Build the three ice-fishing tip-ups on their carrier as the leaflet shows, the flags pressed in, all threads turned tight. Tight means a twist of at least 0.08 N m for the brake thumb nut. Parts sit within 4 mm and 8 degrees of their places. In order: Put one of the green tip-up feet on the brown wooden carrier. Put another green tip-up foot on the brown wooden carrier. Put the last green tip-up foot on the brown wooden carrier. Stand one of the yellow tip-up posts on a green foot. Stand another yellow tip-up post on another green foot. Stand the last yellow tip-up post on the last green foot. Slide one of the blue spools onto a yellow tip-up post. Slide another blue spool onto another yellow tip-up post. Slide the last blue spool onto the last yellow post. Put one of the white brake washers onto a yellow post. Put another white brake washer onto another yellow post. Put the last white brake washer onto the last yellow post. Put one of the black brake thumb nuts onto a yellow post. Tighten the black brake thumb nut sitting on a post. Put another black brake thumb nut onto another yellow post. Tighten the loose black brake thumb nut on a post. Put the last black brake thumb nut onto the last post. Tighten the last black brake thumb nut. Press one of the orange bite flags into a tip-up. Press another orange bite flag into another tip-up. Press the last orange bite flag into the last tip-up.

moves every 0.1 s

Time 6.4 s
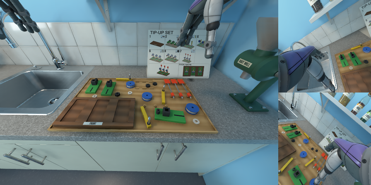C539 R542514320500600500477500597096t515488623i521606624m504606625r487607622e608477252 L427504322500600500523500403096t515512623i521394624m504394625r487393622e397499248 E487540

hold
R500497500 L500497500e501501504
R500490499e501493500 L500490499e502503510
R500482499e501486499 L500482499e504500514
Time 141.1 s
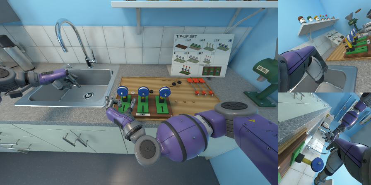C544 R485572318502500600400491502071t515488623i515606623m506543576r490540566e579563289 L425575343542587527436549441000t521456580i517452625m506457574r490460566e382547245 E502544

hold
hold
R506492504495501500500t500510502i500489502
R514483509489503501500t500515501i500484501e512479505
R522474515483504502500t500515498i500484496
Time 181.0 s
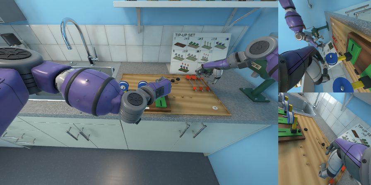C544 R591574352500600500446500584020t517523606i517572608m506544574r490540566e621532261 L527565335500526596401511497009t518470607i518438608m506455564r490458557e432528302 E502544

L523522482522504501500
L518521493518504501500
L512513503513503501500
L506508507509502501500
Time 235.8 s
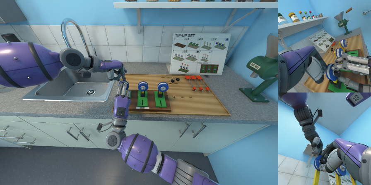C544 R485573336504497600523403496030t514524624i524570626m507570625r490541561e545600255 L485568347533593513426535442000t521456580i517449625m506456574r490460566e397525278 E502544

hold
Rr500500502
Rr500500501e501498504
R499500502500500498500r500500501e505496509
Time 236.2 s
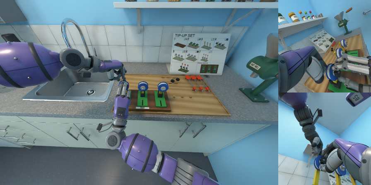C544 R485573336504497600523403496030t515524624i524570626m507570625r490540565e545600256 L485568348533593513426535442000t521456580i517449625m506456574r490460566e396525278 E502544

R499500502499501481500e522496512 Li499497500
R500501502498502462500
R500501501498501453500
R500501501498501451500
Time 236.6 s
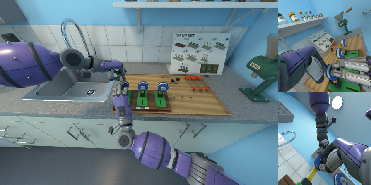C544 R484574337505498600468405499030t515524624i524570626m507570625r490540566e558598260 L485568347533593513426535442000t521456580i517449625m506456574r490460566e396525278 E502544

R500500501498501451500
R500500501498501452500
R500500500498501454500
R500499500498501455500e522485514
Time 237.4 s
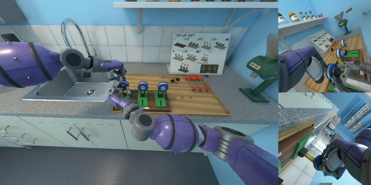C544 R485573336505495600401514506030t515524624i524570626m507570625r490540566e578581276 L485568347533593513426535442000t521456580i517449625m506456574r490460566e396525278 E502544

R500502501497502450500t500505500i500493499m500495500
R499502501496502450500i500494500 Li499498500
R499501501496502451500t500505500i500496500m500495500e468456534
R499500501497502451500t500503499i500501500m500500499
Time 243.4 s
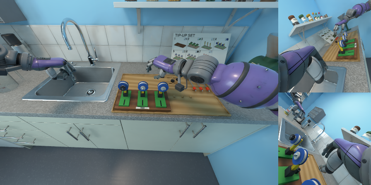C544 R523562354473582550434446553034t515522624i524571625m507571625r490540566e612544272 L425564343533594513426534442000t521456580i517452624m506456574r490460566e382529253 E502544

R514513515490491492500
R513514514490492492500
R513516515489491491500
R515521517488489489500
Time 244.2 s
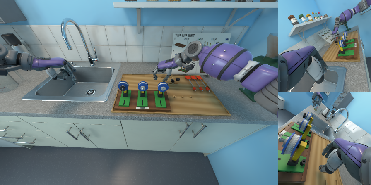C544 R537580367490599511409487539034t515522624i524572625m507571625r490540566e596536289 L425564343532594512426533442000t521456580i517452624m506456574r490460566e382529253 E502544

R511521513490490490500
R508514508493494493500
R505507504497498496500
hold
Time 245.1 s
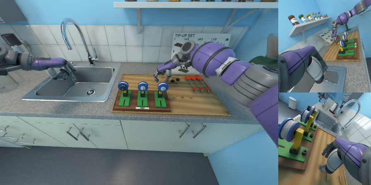C544 R541587371501600500405501531034t515522624i524572625m507571625r490540566e583537296 L425564343533594513426534442000t521456580i517452624m506456574r490460566e383529253 E502544

B517479499
B522473499
B525470499
B526468499
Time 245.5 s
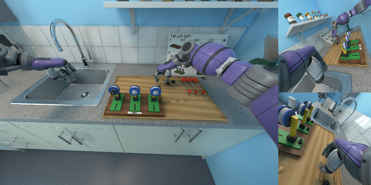C544 R541587371500600500405500531034t515522624i524572625m507571625r490540566e582536296 L425564343532594512426533442000t521456580i517452624m506456574r490460566e382529253 E502544

B525469499
B522472499
B518478499
B512486499
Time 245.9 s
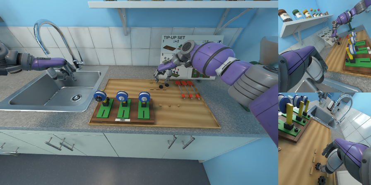C544 R540587371500600500405500531034t515522624i524572625m507571625r490540566e581536295 L425564343532594512425533442000t521456580i517452624m506456574r490460566e381529252 E502544

B506494500
hold
hold
hold
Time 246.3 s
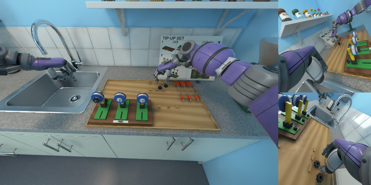C544 R541587371500600500405500531034t515522624i524572625m507571625r490540566e583537296 L425564343532594512426533442000t521456580i517452624m506456574r490460566e383529253 E502544

hold
hold
hold
hold
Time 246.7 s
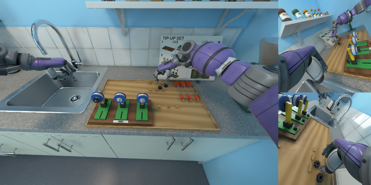C544 R541587371500600500405500531034t515522624i524572625m507571625r490540566e582537296 L425564343532594512426533442000t521456580i517452624m506456574r490460566e382529253 E502544

R500508500
R500517500
R499522499
R499523499500499500500t500502500i500498500m500497500
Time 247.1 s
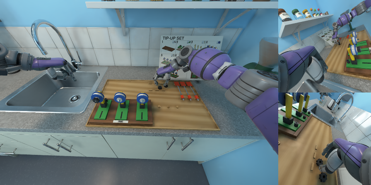C544 R540594370500600500405500531034t515522624i524572625m507571625r490540566e582540295 L425564343532594512426533442000t521456580i517452624m506456574r490460566e382529253 E502544

R500519499t500504500i500496500m500495500
R500513500m500495500
R500506501t500503500i500496500m500495500
Rt500503500i500496500m500495500
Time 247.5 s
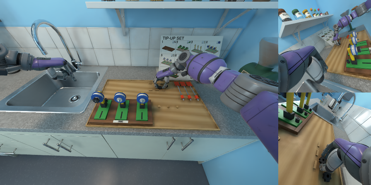C544 R540599371500600500405500530024t515527624i524567625m507565625r490540566e580543296 L425564343532594512426533442000t521456580i517452624m506456574r490460566e382529253 E502544

Rt500503500i500496500m500495500
Rt500503500i500496500m500495500
Rt500498500i499498500m500494500
Rt500504499m499498499
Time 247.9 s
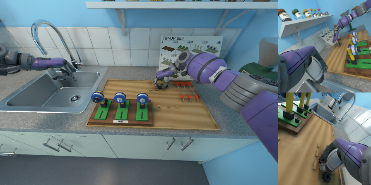C544 R540598371500600500405500530021t515526624i524564625m507561626r490540566e580543296 L425564343532594512426533442000t521456580i517452624m506456574r490460566e382529253 E502544

Rt501511498i499497499m499496498r500500498
Rt501516496i499495498m499496497r500500497
Ri499494498m500495497r500500497
Rt501514496i499492498m500493497r500500497
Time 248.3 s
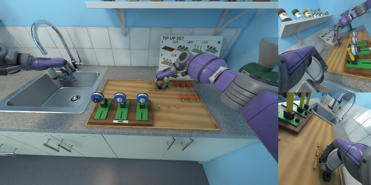C544 R540599371500600500405500530018t515529624i523564625m506561625r490540563e580543296 L425564343532594512426533442000t521456580i517452624m506456574r490460566e382529253 E502544

R499500499r500500497
Rr500500497
hold
Rr500501497
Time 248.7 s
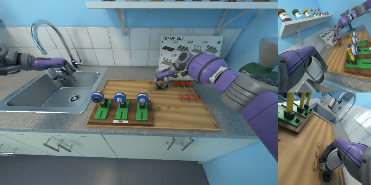C544 R540599370500600500405500530018t515529624i524564625m506561625r490541559e580543295 L425564343532594512426533442000t521456580i517452624m506456574r490460566e382529253 E502544

hold
hold
R500499500501500500500t500514496r500501499
R500493500502500500500
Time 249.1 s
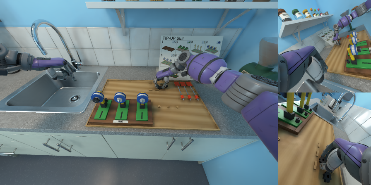C544 R540598370500600501405500530018t515529624i524564625m506561625r490542557e581543295 L425564343532594512426533442000t521456580i517452624m506456574r490460566e382529253 E502544

R500485499504500500500
R498470497510501499500r500501499
R496458494517502497500e540479482
R493451491523501496500e542475478
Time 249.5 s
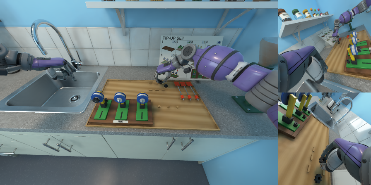C544 R539584369504598520405498532018t515529624i524563625m506561625r490543556e592537291 L425564343532594512426533442000t521456580i517452624m506456574r490460566e382529253 E502544

R489452487526500496500e536477478
R483453484527500497500e529479479
R479454481526500497500
R474458477525500496500
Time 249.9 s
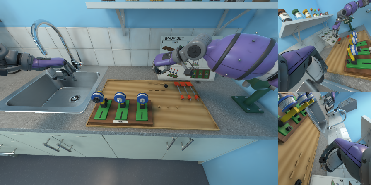C544 R532564364510583556405491530018t515529624i524563625m506561625r490543556e605528282 L425564343532594512426533442000t521456580i517452624m506456574r490460566e382529253 E502544

R469462475525500495500
R464469473524499496500
R459477470523499496500 L501500500
R457487467521500496500t502514496m500494498 L510499497
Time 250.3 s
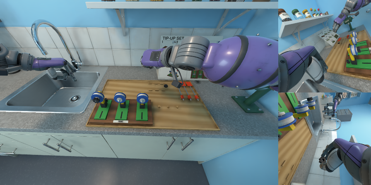C544 R517551353514558580404488525018t515529624i524563625m506561625r490543556e604528282 L426564343532594512426533442000t521456580i517452624m506456574r490460566e382529253 E502544

R455493466520499496500 L520497494
R456501466519499496500 L532495491
R456507464518499496500e462520523 L543494489
R459511463516498496500 L547495487
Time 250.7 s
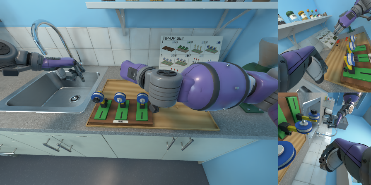C544 R498551338515534593403487520018t515529624i524563625m506562625r490543556e591536291 L441562339532594512426533442000t521456580i517452624m506456574r490460566e382529252 E502544

R460514462515498496500 L548495486
R464518460514498496500 L548494486500500500500
R468520458513497497500e456525509 L547494487
R475522457511496497500e461523504 L547494487
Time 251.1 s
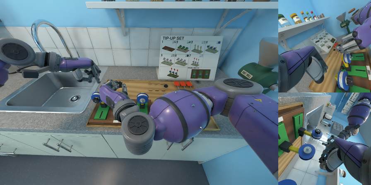C544 R483558320512514598402488514018t515529624i524563625m506562625r490543556e572547297 L461559333532594512425533442000t521456580i517452624m506456574r490460566e383528255 E502544

R481524455509496497500 L546495487
R490525457508497498500e478541490 L543497488e508493517
R497525462506497498500e493551480 L538502489e508493517
R505522473504497499500e507543478 L529507492
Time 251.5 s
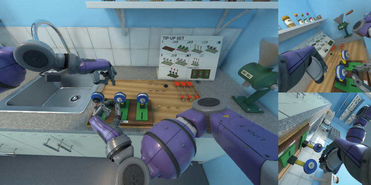C544 R479568303507504600401490508018t515529624i524563625m506562625r490543556e562563293 L478559328532594513425533442000t521456580i517452624m506456574r490460566e386526262 E502544

R509518486504497499500e517528481 L520512494
R510514505503497499500 L512513497
R508510519502498499500 L505511499
R506505523502498500500 L502507500
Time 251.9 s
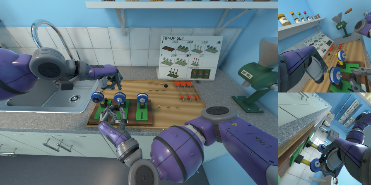C544 R483573306504500600400491504018t515529624i524563625m506562625r490543556e571568288 L483564327532594512426533442000t521456580i517452624m506456574r490460566e388526265 E502544

R503502520501498500500
R502500512
hold
hold
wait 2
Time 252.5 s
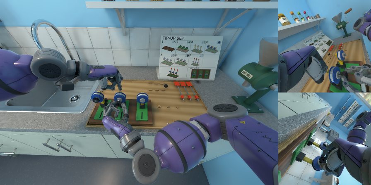C544 R484573310502499600400491502018t515529624i524563625m506562625r490543556e575566289 L483564327532594512426533442000t521456580i517452624m506456574r490460566e388527265 E502544

R499500500501500500500t503513496
R498499501502500500500
R498500501502500500500
hold
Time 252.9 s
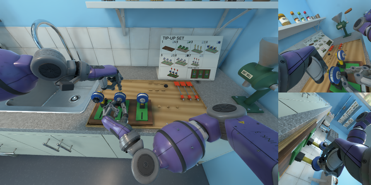C544 R483573311503497600400491502018t516529624i524564625m506561625r490543556e575566289 L483564327532594512426533442000t521456580i517452624m506456574r490460566e388527265 E502544

hold
hold
R501499500
R501499501500499499500
R501499502t500513497
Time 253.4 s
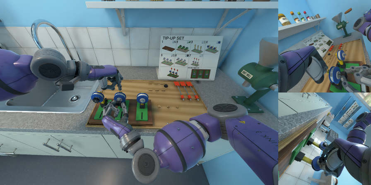C544 R483573311502497600400492501018t516529624i524564625m506561625r490543556e575565289 L483564327532594512426533442000t521456580i517452624m506456574r490460566e388527265 E502544

R501499502
R501499504
R500500505e501494502
R500501505e501495502
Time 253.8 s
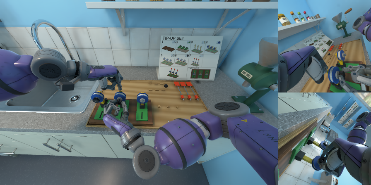C544 R483573313501497600400492501018t515529624i524563625m506561625r490543556e576564290 L483564327532594513426533442000t521456580i517452624m506456574r490460566e388527265 E502544

R500501504e501497501
R501501503e501499501
Re501499501
R500500500
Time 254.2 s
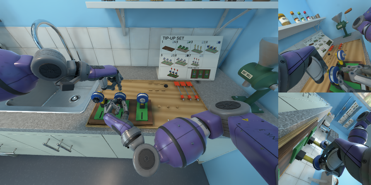C544 R484573313502497600400492501018t515529624i524563625m506561625r490543556e576563290 L483564327532594512426533442000t521456580i517452624m506456574r490460566e388527265 E502544

hold
R500500501500500503500
R500500500500499520500
R500500500500499538500e502530481 L500501500500499500500
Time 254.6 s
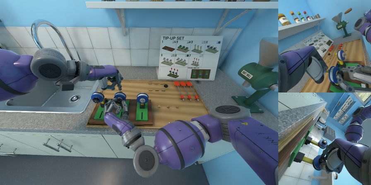C544 R484573314502497600402480501018t515529624i524563625m506561625r490543556e577566288 L483564327532594512426533442000t521456580i517452624m506456574r490460566e388527265 E502544

R500500500501499546500e494533480 L500503500
R499500500501498549500 L500505500
R499500499501498548500e479531482 L499507500
R500500499501498548500 L500508500
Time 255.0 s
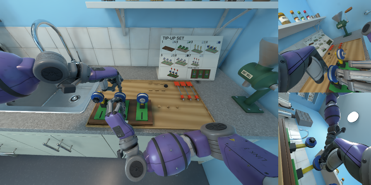C544 R484573314501498600445417499018t514529624i524563625m506561625r490543556e572580279 L483566327532594513426533441000t521456580i517452624m506456574r490460566e388527265 E502544

R500500499501498548500 L500508500
R499500499501499546500t502511497i499494498m500495498e466528475 L500506500
R499500499501499535500t501504499i500498499m500498499e472524475 L499504500500500501500
R500500499501499523500t500499500i500501500m500501500e481518479
